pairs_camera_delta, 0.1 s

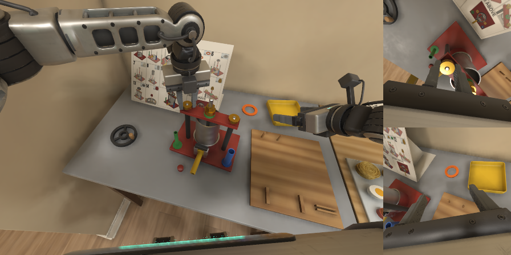R 306 -42 467, -23 -18 96, 95 -24 18, 90. L -13 -71 459, 0 59 81, 97 -19 14, 28. Base. Head -4 54. Camera 528, 0 -59 -80

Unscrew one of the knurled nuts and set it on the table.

R: position x=+0 y=+0 z=+0 | L: position x=+0 y=+0 z=+1 rotation rx=+0.5 ry=-18.1 rz=-24.6 grip=-28 | base forward=+0 left=+0 turn_left=+0.0
